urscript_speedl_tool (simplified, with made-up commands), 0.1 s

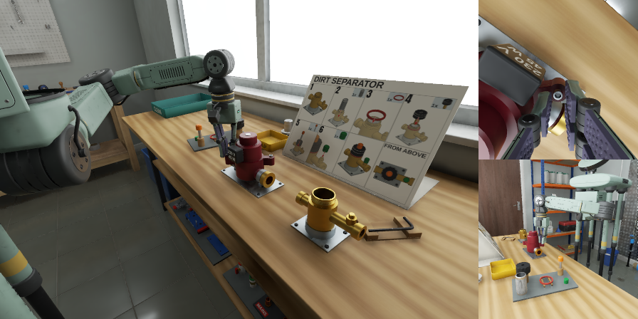R -54 295 657, 0 100 0, -95 0 32, 14. Base. Camera 390, -3 45 89, 100 7 0

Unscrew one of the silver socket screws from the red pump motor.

speedl(in_tool([0.002, -0.010, 0.000, 0.02, 0.02, 2.05]), a=5)
rq_move(225)
set_base([0.000, 0.000, 0.00])
